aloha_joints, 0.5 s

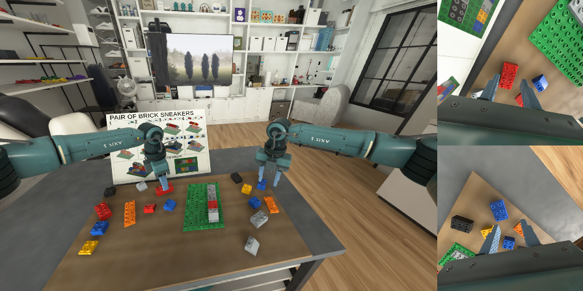R joints 95 49 -98 93 -87 86 79, 496 -261 72, -1 0 -100, -59 -81 1, 44. L joints 97 23 -105 72 -80 80 -21, 559 132 57, 0 -1 -100, -92 -39 0, 44. Torso joints 309. Base. Camera 119 -14 462, 85 -13 -50, -15 -99 0
[1.686, 0.410, -1.834, 1.251, -1.393, 1.393, -0.358, 0.40, 1.657, 0.862, -1.705, 1.621, -1.513, 1.506, 1.382, 0.40, 0.309, 0.000, 0.000, 0.000]

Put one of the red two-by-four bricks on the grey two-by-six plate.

[1.682, 0.409, -1.834, 1.233, -1.395, 1.396, -0.401, 0.40, 1.657, 0.861, -1.705, 1.621, -1.513, 1.506, 1.382, 0.40, 0.309, 0.000, 0.000, 0.000]
